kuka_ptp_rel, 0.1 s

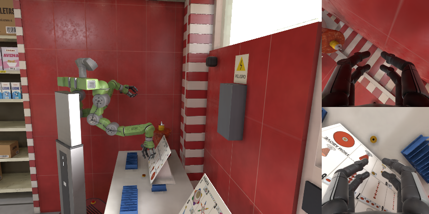R joints 54 -22 72 51 46 -126 -104, 313 -512 149, 1 3 -100, -7 100 3, 30, tips 19 -23 147, 18 23 147, -18 23 147, -18 -23 147. L joints -40 -4 84 76 14 -108 -107, 544 -84 638, 89 -30 -35, 45 38 81, 23, tips 19 19 146, 18 -20 147, -18 -20 147, -18 20 147. Torso joints 775. Base. Camera -835 -1679 864, 73 66 -17, 67 -74 1

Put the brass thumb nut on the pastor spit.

R: PTP_REL {A1 2.00, A2 -0.65, A3 -1.66, A4 0.66, A5 -1.64, A6 2.85, A7 -0.03}
R: GRIP(29.8)
